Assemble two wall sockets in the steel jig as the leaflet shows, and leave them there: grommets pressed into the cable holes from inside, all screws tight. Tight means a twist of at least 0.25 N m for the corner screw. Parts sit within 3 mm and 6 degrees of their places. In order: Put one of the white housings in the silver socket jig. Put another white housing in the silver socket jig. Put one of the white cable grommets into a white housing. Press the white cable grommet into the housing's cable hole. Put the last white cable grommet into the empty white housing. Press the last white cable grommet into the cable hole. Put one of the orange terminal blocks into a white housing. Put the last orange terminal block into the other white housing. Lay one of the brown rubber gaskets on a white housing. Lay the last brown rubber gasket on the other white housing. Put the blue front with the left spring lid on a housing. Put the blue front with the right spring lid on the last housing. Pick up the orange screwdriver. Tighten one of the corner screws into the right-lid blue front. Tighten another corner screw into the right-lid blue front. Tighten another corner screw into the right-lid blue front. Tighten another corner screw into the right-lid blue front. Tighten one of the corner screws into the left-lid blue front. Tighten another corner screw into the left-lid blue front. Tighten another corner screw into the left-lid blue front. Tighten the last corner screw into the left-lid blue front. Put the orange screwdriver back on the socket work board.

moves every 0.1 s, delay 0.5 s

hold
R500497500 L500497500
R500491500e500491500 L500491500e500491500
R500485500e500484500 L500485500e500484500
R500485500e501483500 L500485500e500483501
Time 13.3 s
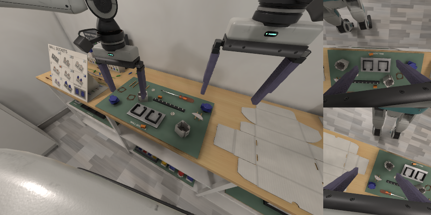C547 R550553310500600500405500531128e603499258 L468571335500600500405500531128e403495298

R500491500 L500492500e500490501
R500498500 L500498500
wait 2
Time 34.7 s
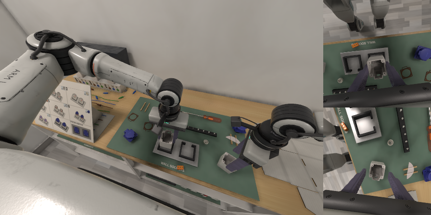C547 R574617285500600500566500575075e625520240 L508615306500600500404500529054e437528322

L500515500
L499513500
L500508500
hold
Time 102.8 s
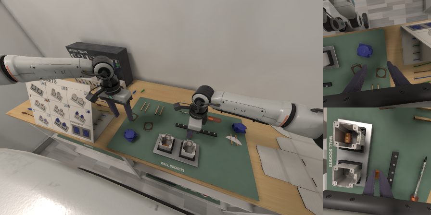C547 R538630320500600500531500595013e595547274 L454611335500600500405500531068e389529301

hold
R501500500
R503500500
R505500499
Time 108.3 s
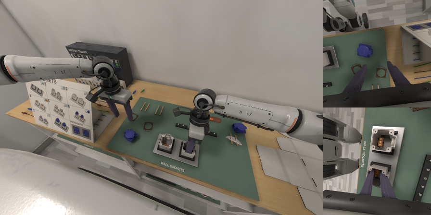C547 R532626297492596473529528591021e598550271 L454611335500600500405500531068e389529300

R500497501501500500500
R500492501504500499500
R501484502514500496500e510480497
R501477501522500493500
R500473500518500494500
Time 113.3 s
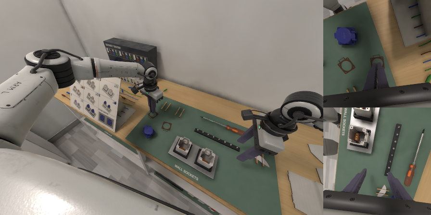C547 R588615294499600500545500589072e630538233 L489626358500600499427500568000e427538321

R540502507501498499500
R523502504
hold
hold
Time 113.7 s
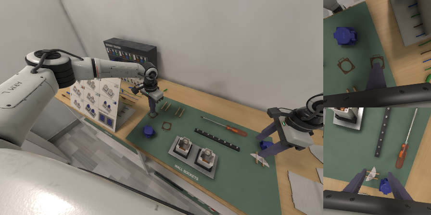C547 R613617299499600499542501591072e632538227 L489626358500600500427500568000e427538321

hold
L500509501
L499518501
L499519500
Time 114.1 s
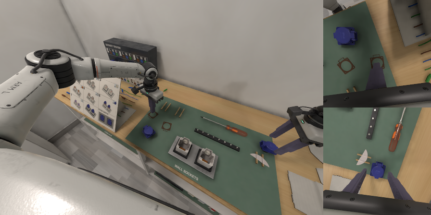C547 R630618302500600500539500592072e632539227 L489626358500600500427500568000e427538321

L500513499
L500507500
L500503500500500500518
hold
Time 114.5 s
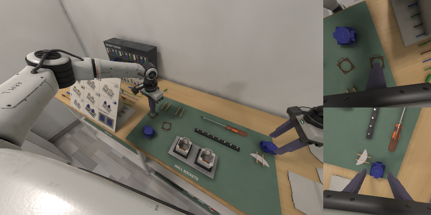C547 R630618302500600500539500592072e632539227 L489628358500600500427500568000e427538321

hold
hold
hold
hold
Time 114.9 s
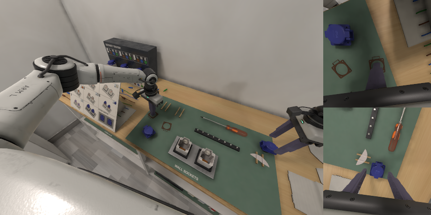C547 R630618302500600500539500592072e632539227 L489634358500600500427500568000e428541321

hold
hold
L505489493500492499500
L509477487500482499500
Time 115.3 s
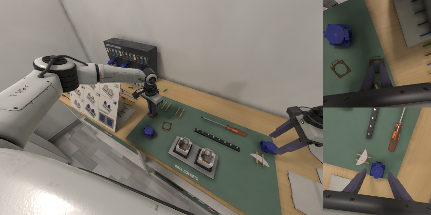C547 R630618302500600500539500592072e632539227 L488634359500600500427500568015e428541321

L513477482500469500500e500484501
L516486476499459500500
L519491474499454500500
L519491473500453500500
L519491473500453500500
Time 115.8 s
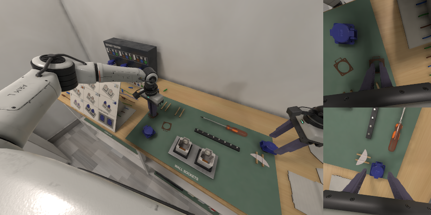C547 R630618302500600500539500592072e632539227 L490630357500600500421500562016e428540321

L518491473500453500500
L518491473499454500500e511490501
L518491473499454499500
L519491474500453500500
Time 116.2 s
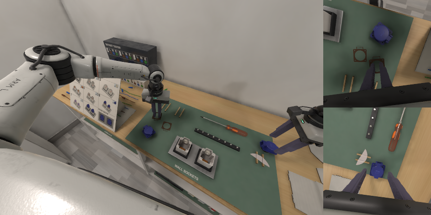C547 R630618302500600500539500592072e632539227 L497624346500600500400500505016e429535321

L519491474500453500500
L519491473500453500500
L518491473500453499500
L518492473499453499500
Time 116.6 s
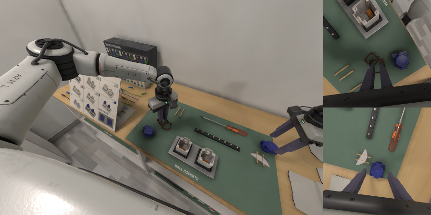C547 R630617302500600500539500592072e632538227 L505619334500600500420500440016e433531322

L519492473499453500500
L519491473500454500500e523489498
L518491474500454500500
L518492474500453500500
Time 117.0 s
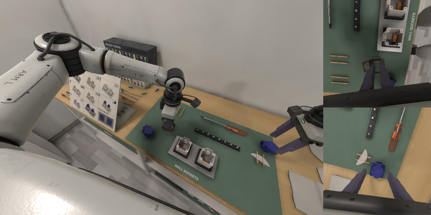C547 R630617302500600500539500592072e632539227 L513615323499600501479501402016e440528322

L517495475500456500500
L512504483500471499500
L506513492500486499500
L501512498500495500500
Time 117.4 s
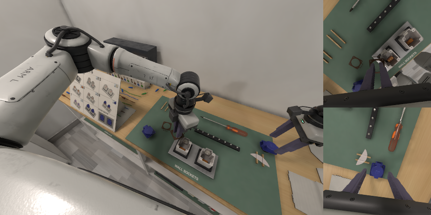C547 R630618302500600500539500592072e632539227 L521612311500600500547501412016e448526322

hold
hold
hold
L500505500499499500500
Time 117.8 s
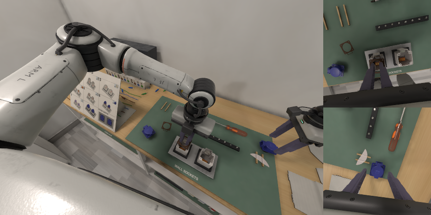C547 R630618302500600500539500592072e632539227 L527612302500600500585500447016e457524320

L500509499499498500500
L499509500500498500500
L500507500
L500507500
L500507500
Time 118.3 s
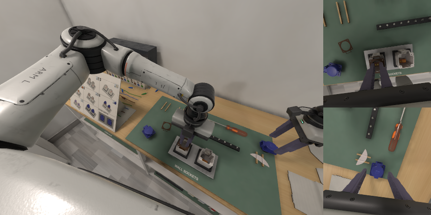C547 R630618302500600500539500592072e632539227 L527614302500600500586500449016e458525320

hold
hold
hold
L499503501
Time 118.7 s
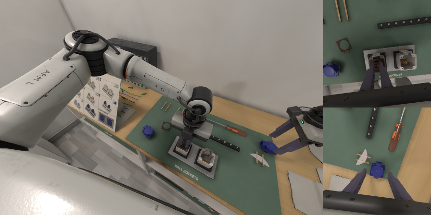C547 R630618302500600500539500592072e632539227 L527618302500600500587500452015e458527320

L499501501500500500492
L499500501500500500492
L499500501500500500492
hold
L500500499500500500495
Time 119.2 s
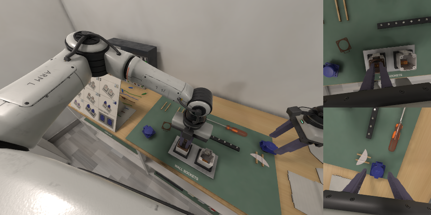C547 R630618302500600500539500592072e632539228 L527618302500600500588500452016e458528321

hold
hold
hold
hold
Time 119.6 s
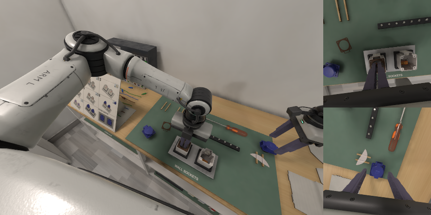C547 R630618302500600500539500592072e632539227 L527618302500600500588500452005e458527320

hold
L500499500
L500490500
L500481500
L500477500
L500479500
L500488501
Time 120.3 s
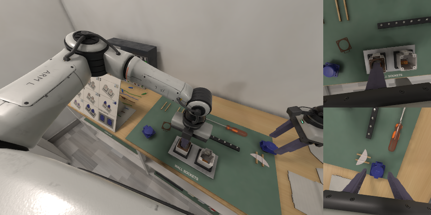C547 R630618302500600500539500592072e632539227 L527618302500600500588500452000e458527320

hold
L500500500
hold
L499501502
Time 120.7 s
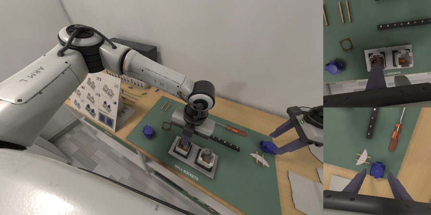C547 R630618302500600500539500592072e632539227 L527611301500600500588500452000e457524320

L492507516500498500500
L484514532500495500500
L478519543500492500500
L476521547500492500500e476509503
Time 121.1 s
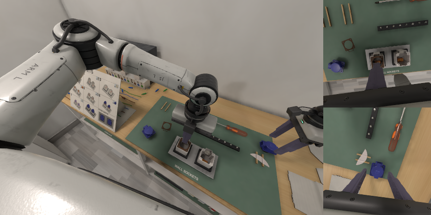C547 R630618302500600500539500592072e632539227 L527608302500600500588500452000e456522320

L476522548500492500500
L477521547500492500500
L481522538501493500500
L487521525501495500500
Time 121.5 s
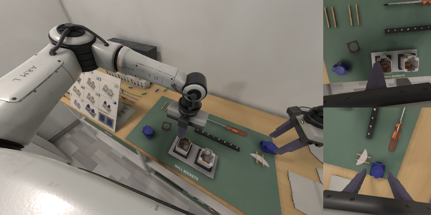C547 R630618302500600500539500592072e632539227 L522612311500600500590500456000e452524321

L494513512
L498504504
hold
hold
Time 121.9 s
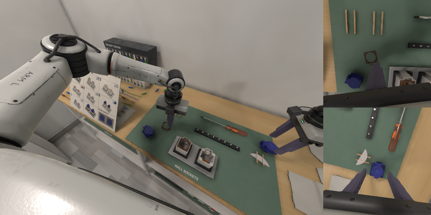C547 R630618302500600500539500592072e632539227 L512621332500600499595500468000e442529322

hold
hold
L500509500
L500518500
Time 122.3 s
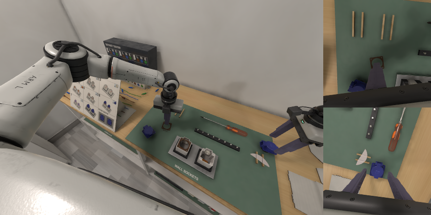C547 R630618302500600500539500592072e632539227 L510626336500600500596500471000e441533322

L500519500
L501513501
L500507500
L500502500500500499518
hold
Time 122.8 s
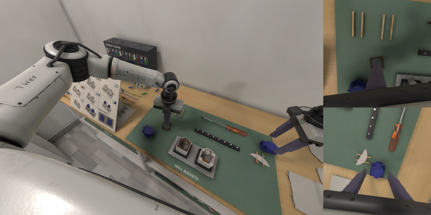C547 R630618302500600500539500592072e632539227 L510627336500600500596500471000e441534323

hold
hold
hold
hold
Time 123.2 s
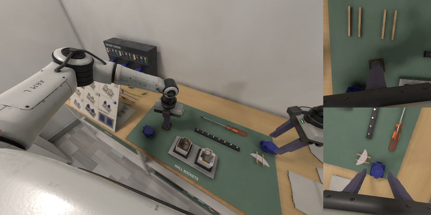C547 R630618302500600500539500592072e632539227 L510633337500600500596500471000e442537323

hold
hold
L498482500
L500463499500503501500
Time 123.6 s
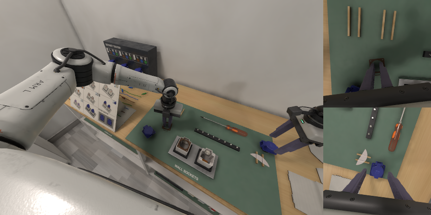C547 R630618302500600500539500592072e632539227 L510633337501600500596499471016e441537323

L507457493500515500500
L512464485500529500500
L516477481500538500500
L518489478500543501500e515492499
L518495478500544501500
L519497478500544500500
